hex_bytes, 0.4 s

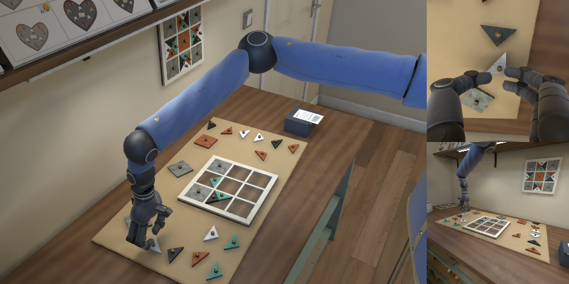R -197 954 822, 1 100 0, -50 1 -87, 20, tips 0 -23 159, 15 20 160, -15 20 160. Base. Camera 1004, 0 58 81, 100 1 0

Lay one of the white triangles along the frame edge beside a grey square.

7F982B88780D7FF7F6DD8800800800800800800800800800800800800
